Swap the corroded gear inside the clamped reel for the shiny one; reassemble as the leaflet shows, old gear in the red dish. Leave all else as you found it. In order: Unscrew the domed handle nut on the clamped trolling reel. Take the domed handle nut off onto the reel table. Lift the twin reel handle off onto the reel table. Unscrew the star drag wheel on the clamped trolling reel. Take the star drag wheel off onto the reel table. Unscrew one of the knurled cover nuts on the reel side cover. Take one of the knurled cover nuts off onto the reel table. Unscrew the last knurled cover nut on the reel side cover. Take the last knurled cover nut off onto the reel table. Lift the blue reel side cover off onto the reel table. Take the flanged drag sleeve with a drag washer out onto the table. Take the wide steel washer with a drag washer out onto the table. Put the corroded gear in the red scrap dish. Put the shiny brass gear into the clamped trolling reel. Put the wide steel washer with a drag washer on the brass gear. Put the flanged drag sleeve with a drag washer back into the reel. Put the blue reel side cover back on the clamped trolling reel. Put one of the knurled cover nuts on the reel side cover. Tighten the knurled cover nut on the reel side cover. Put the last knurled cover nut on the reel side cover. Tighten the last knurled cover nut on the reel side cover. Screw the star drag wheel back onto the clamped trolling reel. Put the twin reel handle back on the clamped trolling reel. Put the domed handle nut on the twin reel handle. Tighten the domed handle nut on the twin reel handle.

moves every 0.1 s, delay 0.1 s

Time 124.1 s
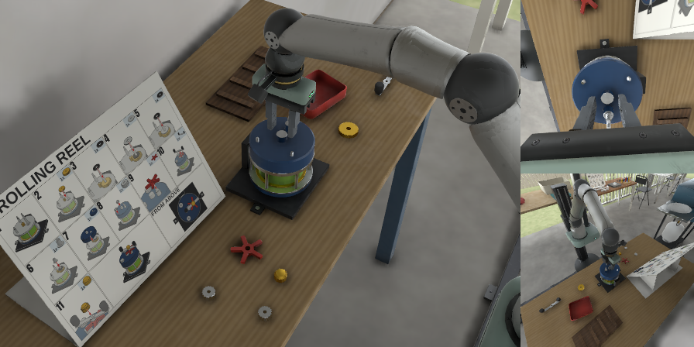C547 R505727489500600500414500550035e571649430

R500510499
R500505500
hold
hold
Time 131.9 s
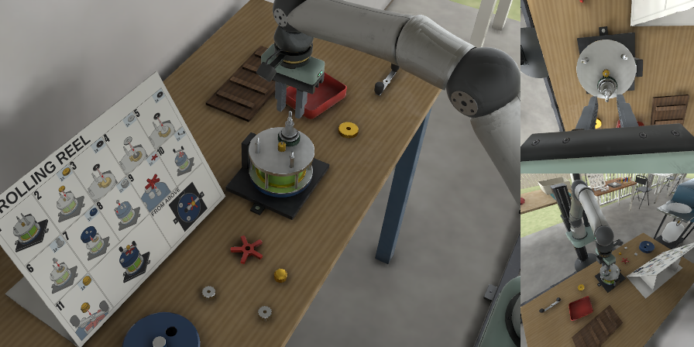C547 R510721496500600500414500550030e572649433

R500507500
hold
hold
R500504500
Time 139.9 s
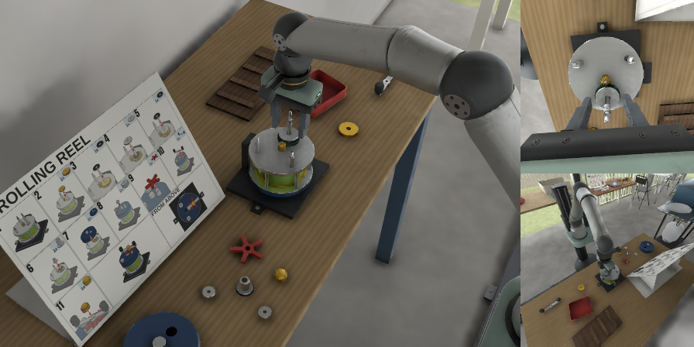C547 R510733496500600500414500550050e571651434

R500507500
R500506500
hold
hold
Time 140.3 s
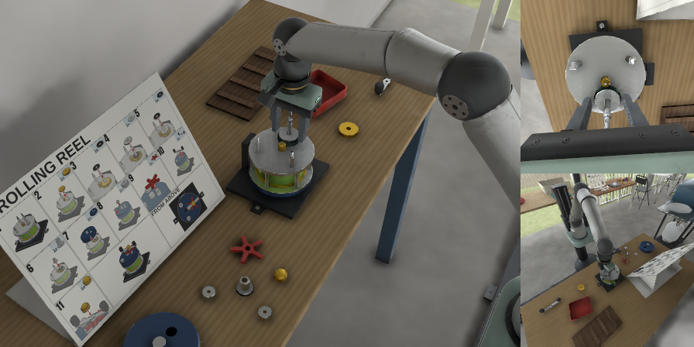C547 R510735496500600500414500550050e570651434

hold
R500500500500500500460
R500500500500500500460
R500501500500500500460
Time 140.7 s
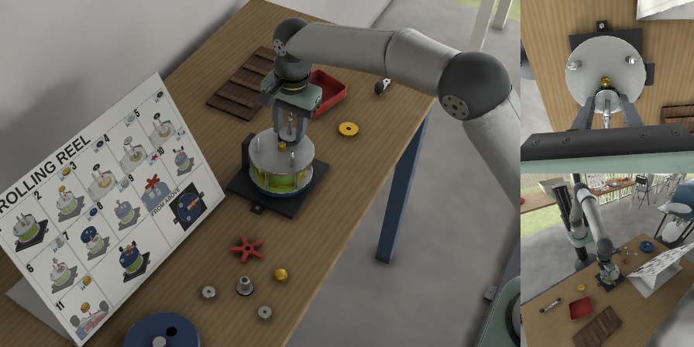C547 R509735496500600500414500550040e570651434

hold
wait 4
R500494500
R500486500
R500475500
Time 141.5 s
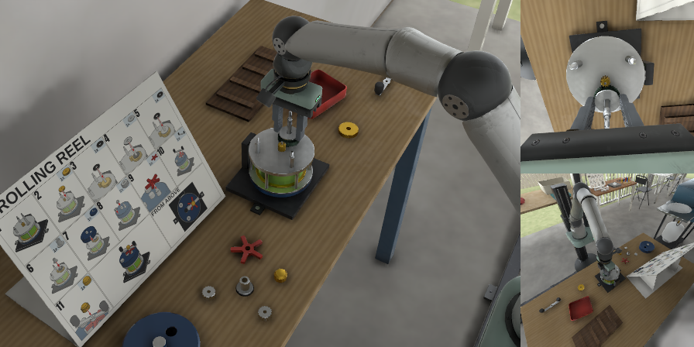C547 R510734496500600500414500550040e570651434

R500466501
R500463500
R500466500
R501475500
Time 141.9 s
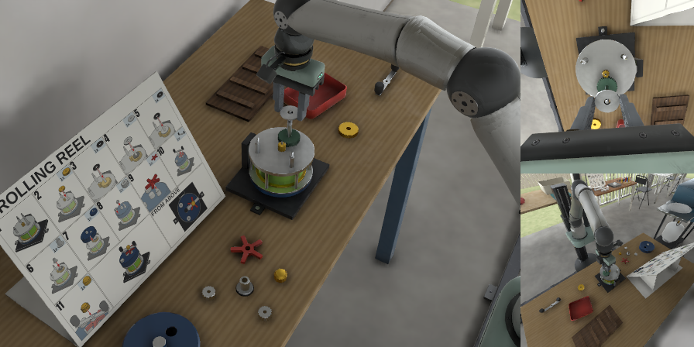C547 R510719496500600500414500550040e573649433

R503484502
R510493508
R520499515
R532503523
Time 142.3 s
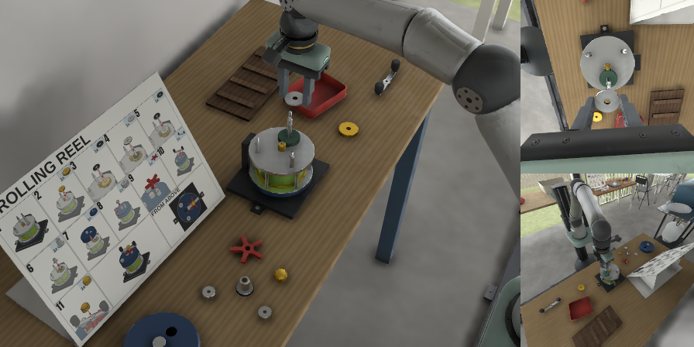C547 R513713499500600500414500550040e574648433

R540507529
R544517532
R545528533
R545536533
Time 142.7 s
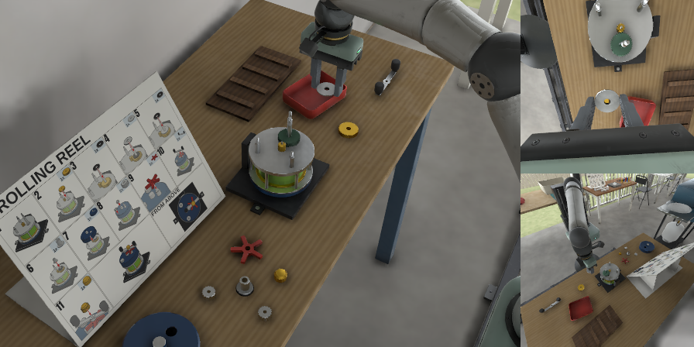C547 R531719512499600500414500550040e580646437

R546538533
R546539533
R545539532
R542539530
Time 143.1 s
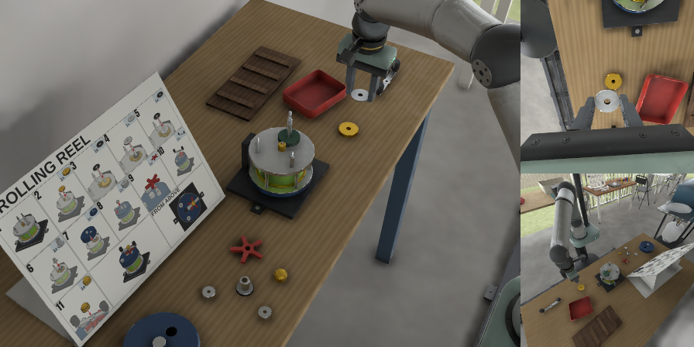C547 R551736527500600500414500550040e584648446

R537538528
R528538521
R519536514
R510529507
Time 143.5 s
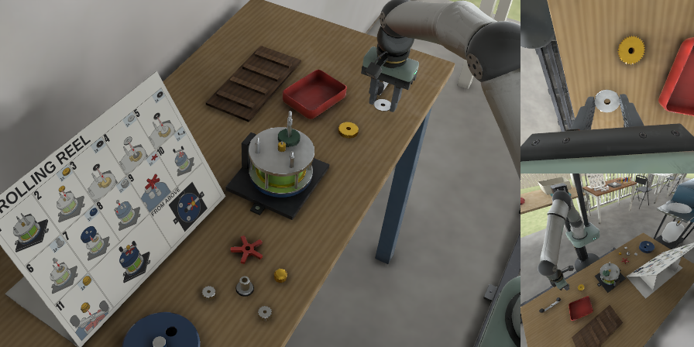C547 R566753537500600500414500550040e587655458

R504522502
R501515500
R500509500
hold
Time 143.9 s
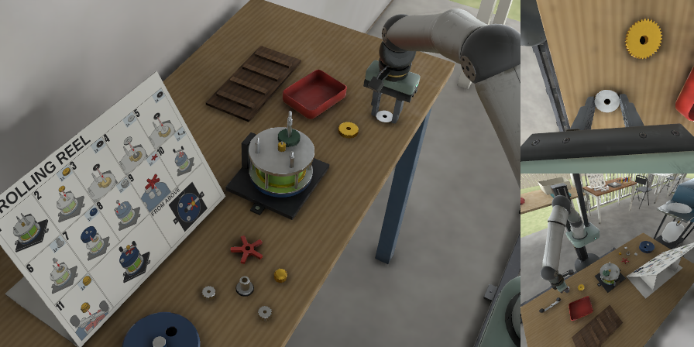C547 R568762539500600500414500550040e586659462

hold
R499504500500500500512
hold
hold
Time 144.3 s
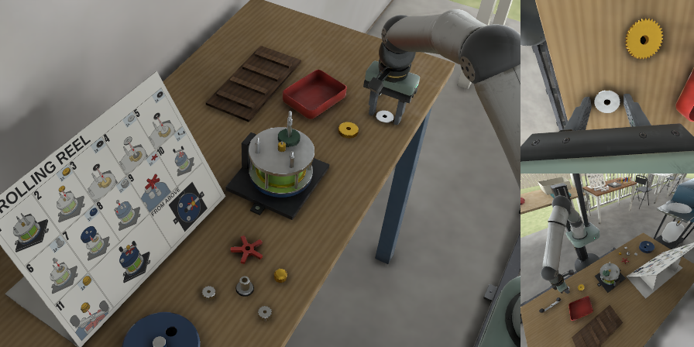C547 R567763539500600500414500550051e586660462

hold
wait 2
R500494500
R499485499
R493473495
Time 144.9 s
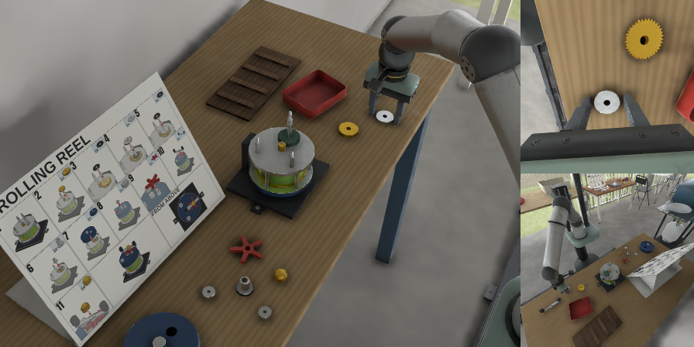C547 R567762539500600500414500550052e586659462

R485464490
R473460481
R463460473
R456460468
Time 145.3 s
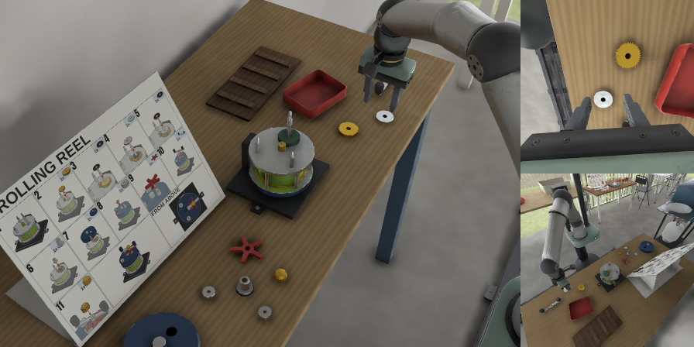C547 R561747534500600500414500550052e586653454

R455460466499500500503
R454460466
R453461466500500500500
R453465466
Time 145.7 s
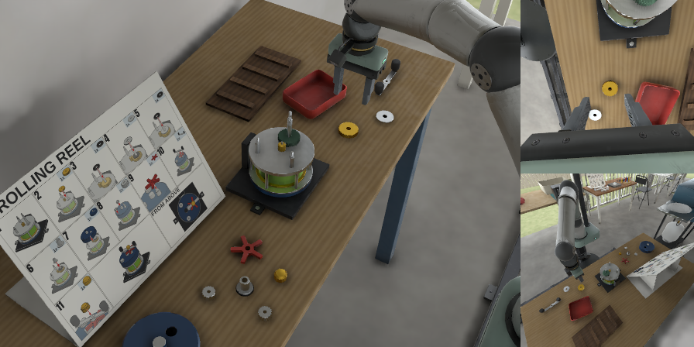C547 R541729519500600500414500550055e583647442

R454471467
R456482468
R459493470
R468499477
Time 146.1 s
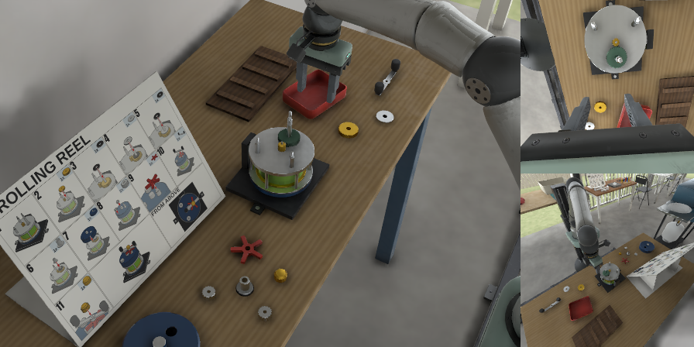C547 R520716504500600500414500550055e578646435

R478504484
R488514492
R495525497
R500532500
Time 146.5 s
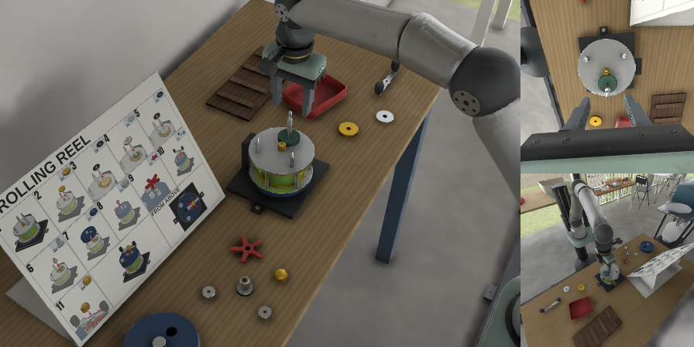C547 R510719496500600500414500550055e573649433

R500533500
R500526500
R500516500
R501507500
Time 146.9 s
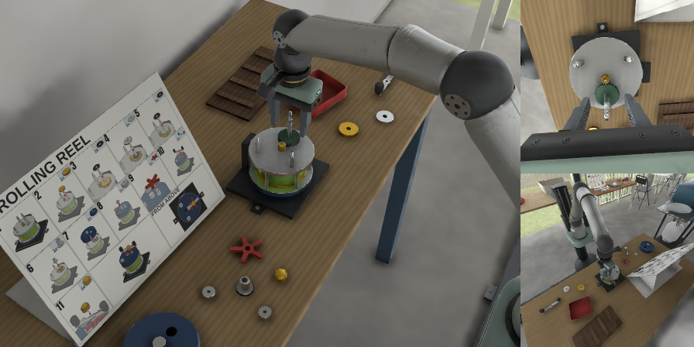C547 R509732496500600500414500550055e571651433

hold
hold
hold
R500505500
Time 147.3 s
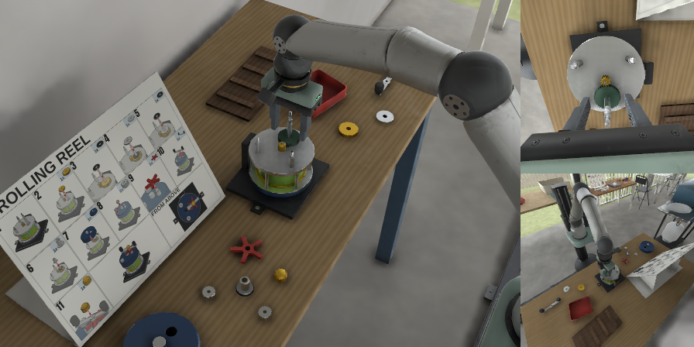C547 R510734496500600500414500550055e570651434

R500510500
R500510500
R500508500
hold
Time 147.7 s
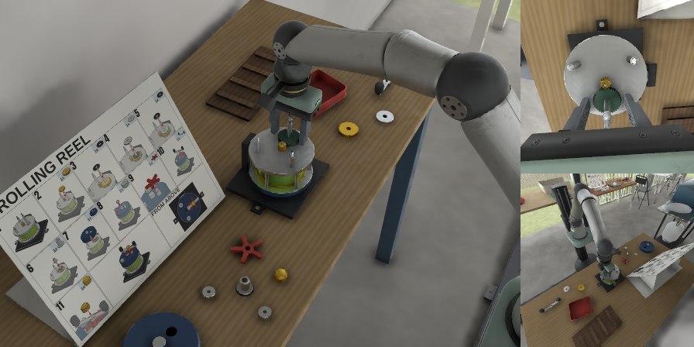C547 R510737496500600500414500550055e570652434

hold
R500500500500500500460
R500500500500500500460
R500500500500500500460
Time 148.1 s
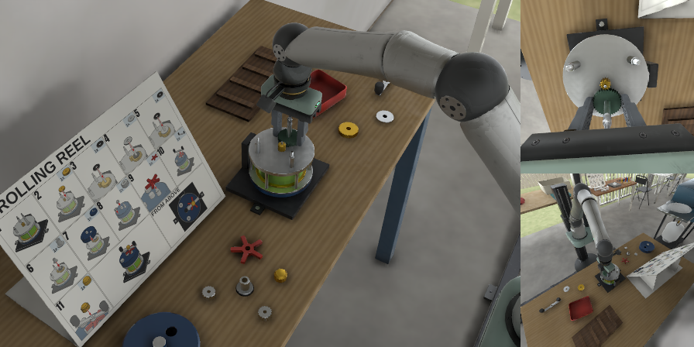C547 R510738496500600500414500550044e569652434

R500500500500500500490
R500500500500500500490
R500500500500500500490
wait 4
R500493500
R500484500
R500472500
R500463500
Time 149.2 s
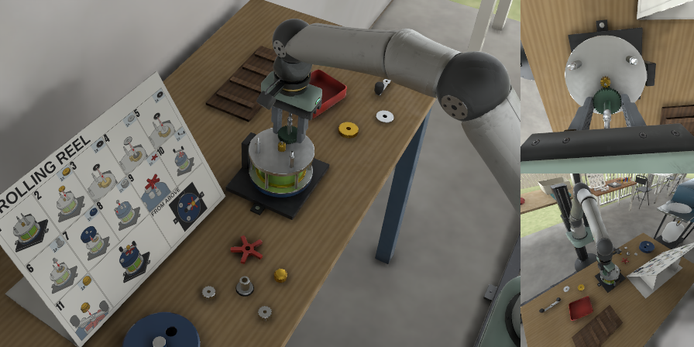C547 R510735496500600500414500550044e570651434

R500459500
R500463500
R500472501500497500500
R501482504500492500500
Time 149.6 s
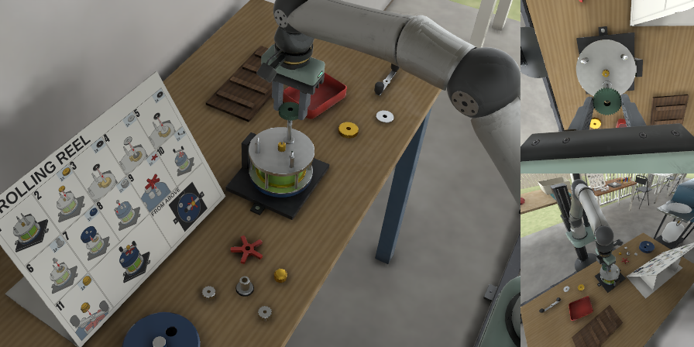C547 R510718496500600500414500550044e573649432

R504493514500484500500
R508503526500477500500
R513516541500475500500
R516528552500474500500
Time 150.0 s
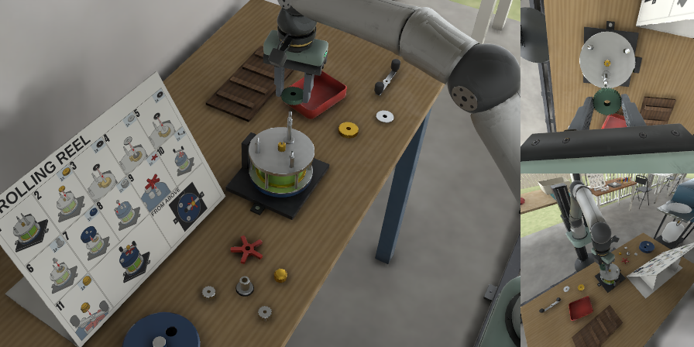C547 R512714503500600500404500529044e574650437

R517536557500473500500
R518540557500474500500
R517542557500474500500
R517542557500474500500
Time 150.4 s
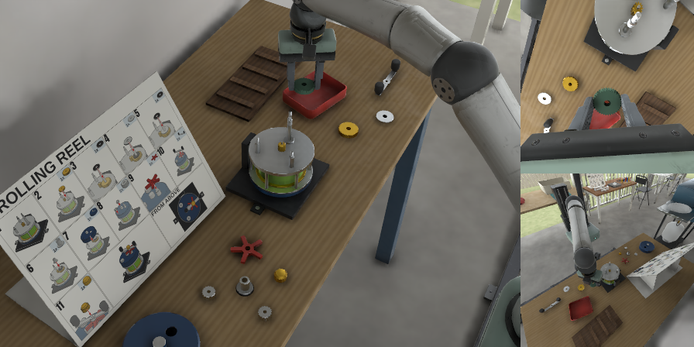C547 R519729527500600499401500489044e573663455

R516540552501474501500
R514537544501473501500
R509527531501473500500
R505517519501476500500
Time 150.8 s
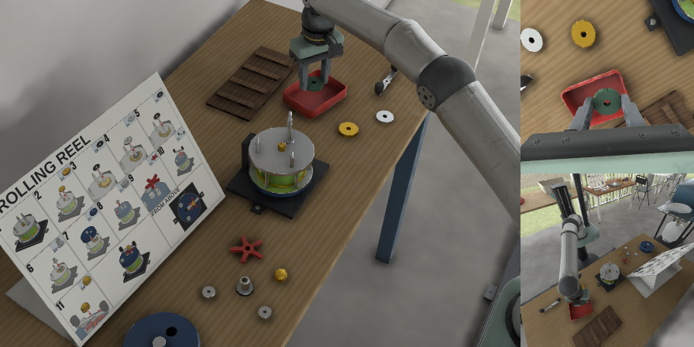C547 R526747549500600499413500450044e574685473

R502507509500485500500
R501502503500495500500
R500500500
hold
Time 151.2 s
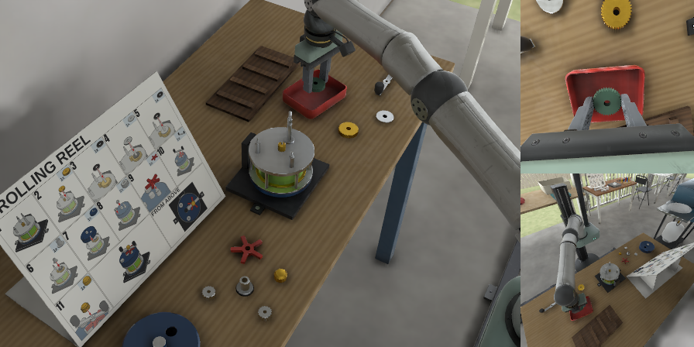C547 R527752555500600500428500431044e575695478

hold
R501506500
R502512500500501500500
R502517500
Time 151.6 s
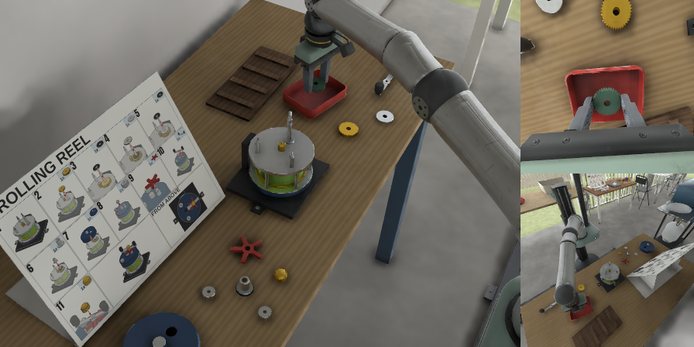C547 R528753555500600500428500431044e575694478

R501518500
R500515500
R500509500
R500503500
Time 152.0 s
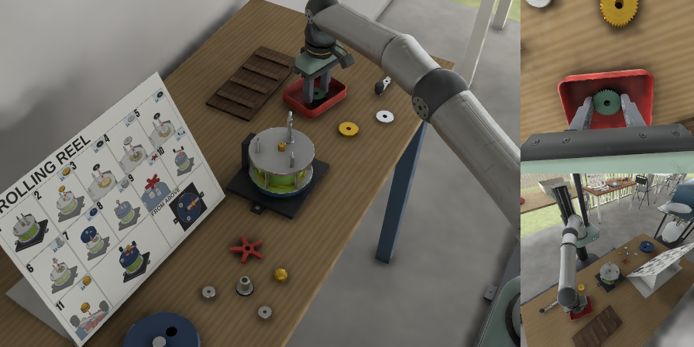C547 R528760555500600500427500432044e575694478

R500501500500500500510
R500501499500500500508
hold
hold
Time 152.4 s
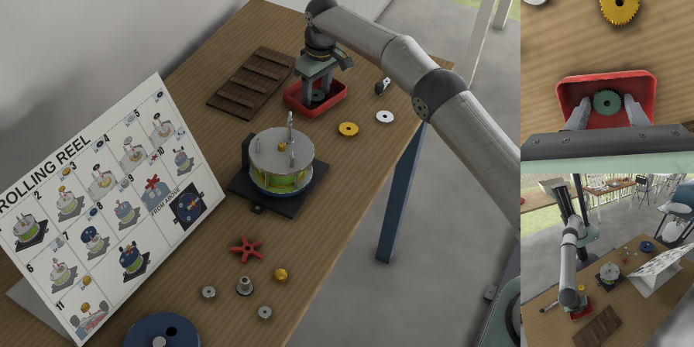C547 R528761555500600500427500432052e575694478

hold
hold
R500494501
R500487501
R500481500
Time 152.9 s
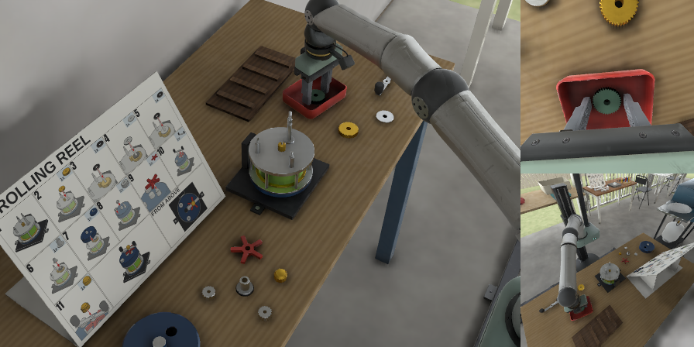C547 R528759555500600500427500432052e575694478

R500478499500501500500
R502483497500508500500
R504491493500516500500
R510497483500520500500
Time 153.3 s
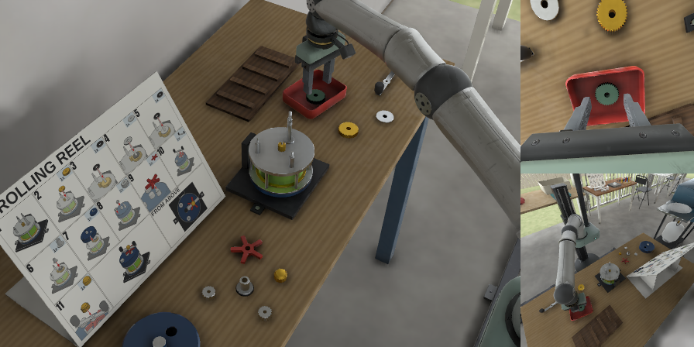C547 R529752554500600500421500438052e576691477

R516499474500523500504
R522498464500525500500
R526501459500525500500
R525505460499525500500
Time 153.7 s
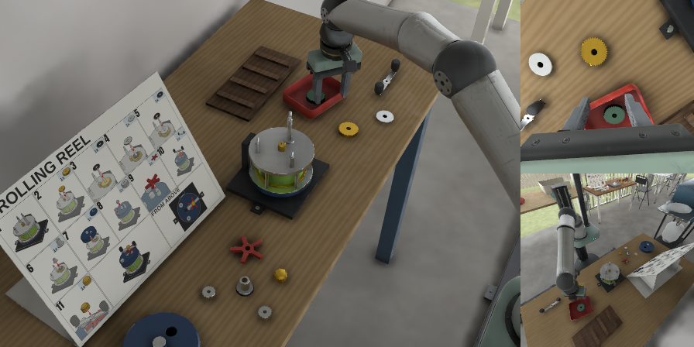C547 R537751541500600501405500470056e578671467

R522512467499525499500
R515514477499525499500
R509511485500524500500
R504507493500515500500
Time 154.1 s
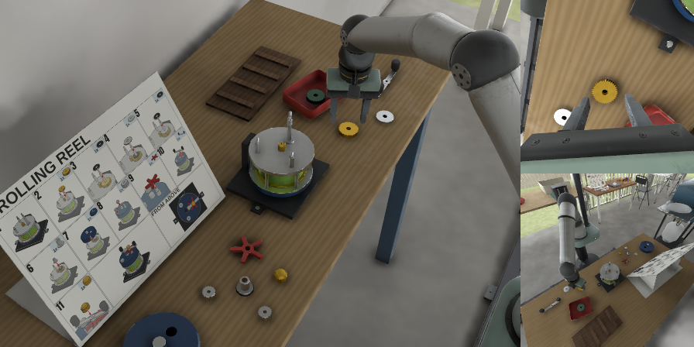C547 R545756528500600500400500509056e581657456

R501502498499505500500
hold
hold
R499506499
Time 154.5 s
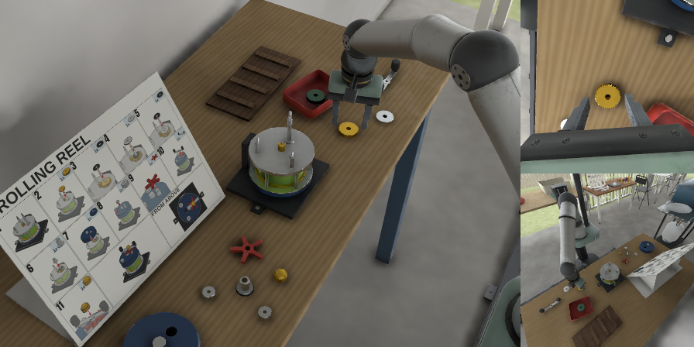C547 R546757527500600500402500518056e580657455

R499512500
R499512500
R500509500
R500505500
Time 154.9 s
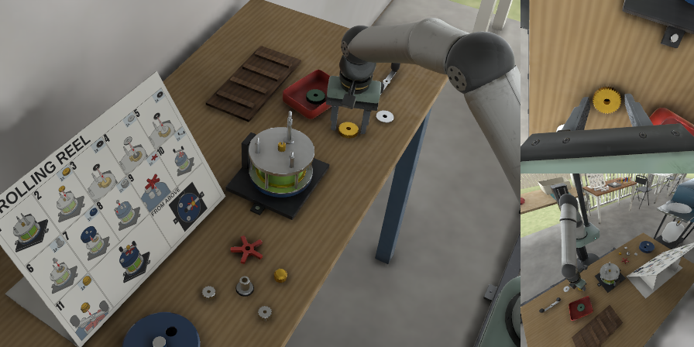C547 R545761527500600500402500518056e579659456

hold
hold
R500500500501500500460
R500500500501500500460
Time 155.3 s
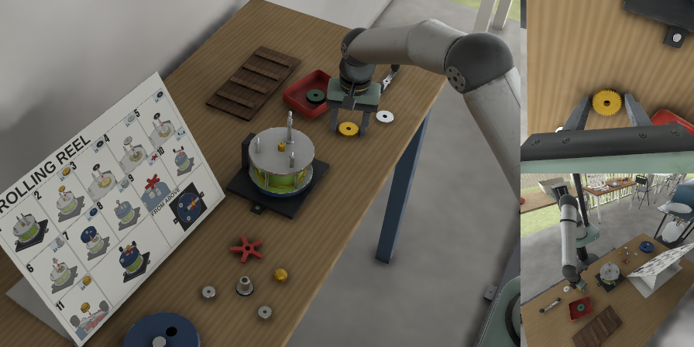C547 R545762527500600500402500518055e579659456

R500500500500500500460
R500499500500500500490
R500499500500500500490
R500500500500500500490
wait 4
R500493500
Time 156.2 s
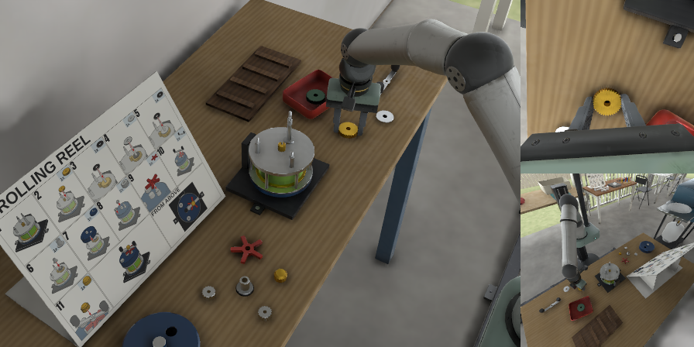C547 R545762527500600500402500518043e579659456

R500485500
R498474499500502500500
R496466496500504500500
R489461490500505500500
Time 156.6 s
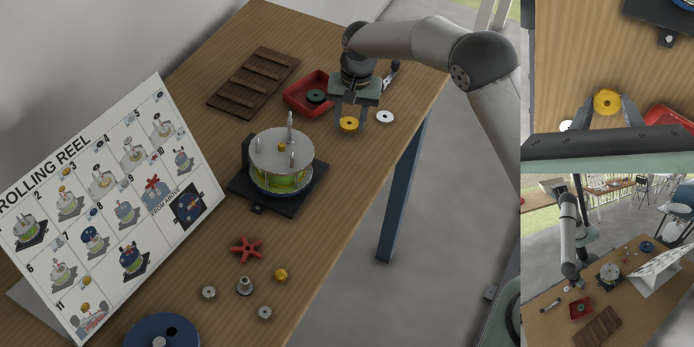C547 R545756527500600500402500519043e580657454

R481461484499506499500
R473461477500507499500
R467461472500507500500
R465461470500507500500
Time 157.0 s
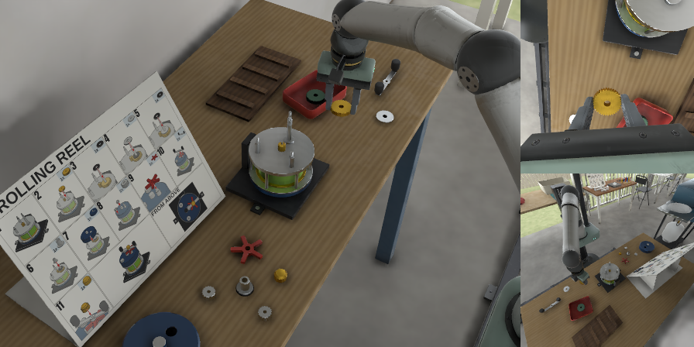C547 R537739520500600500404500528043e580651446

R465463470500507500500
R465465469500506500500
R465469470499506500500
R470479475499507500500
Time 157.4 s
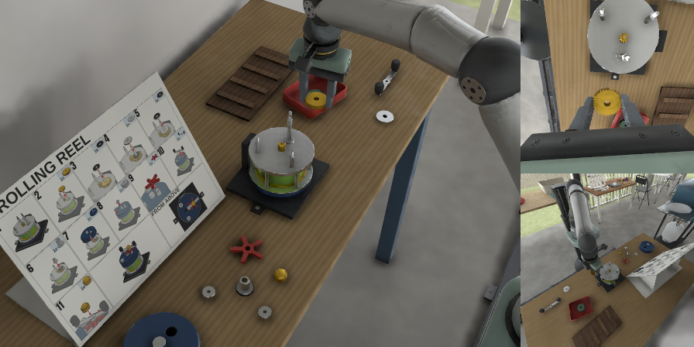C547 R521722506500600501408500538043e577648437

R477490480500507500500
R484499487500507500500
R490505492500506500500
hold
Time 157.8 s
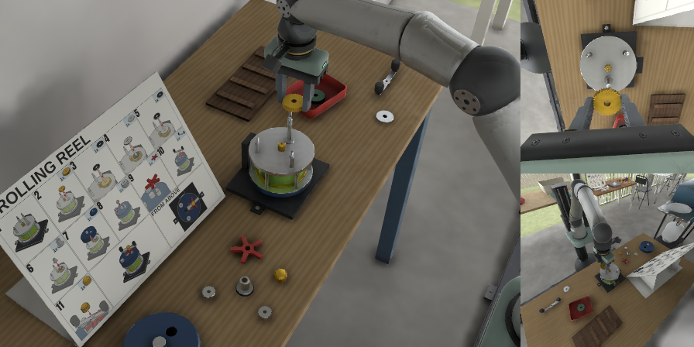C547 R511716497501600500412501548043e573649433

R499501499500501501500
hold
hold
R501504500
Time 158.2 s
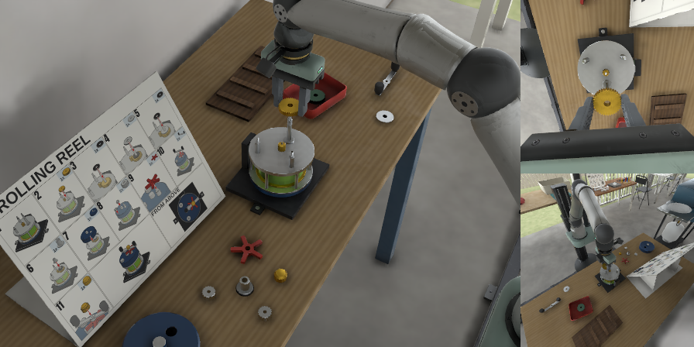C547 R509718496500600500414500551043e573649432

R501509501
R500512500
R500512500
R500510500
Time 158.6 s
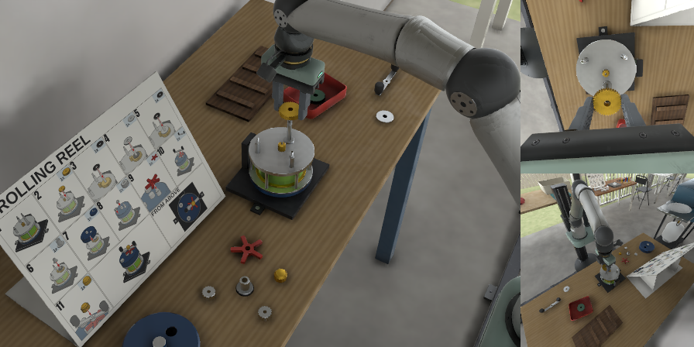C547 R510721496500600500414500551043e572649433

R500507500
R500503500
hold
hold
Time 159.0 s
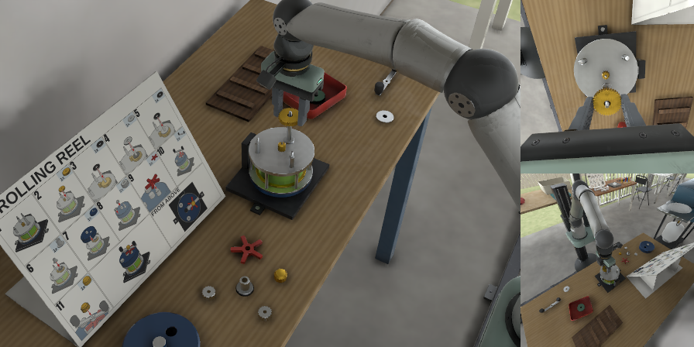C547 R510724496500600500414500551043e572649433

R500504500
R500511500
R500519500
R500525500
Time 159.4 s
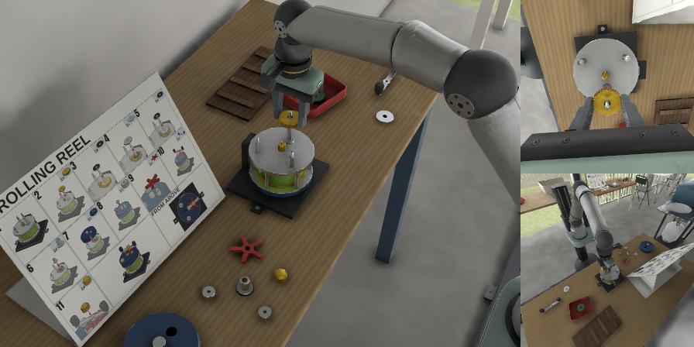C547 R510727496500600500414500551043e571650433

R500523500
R500517500
R500511500
R500508499
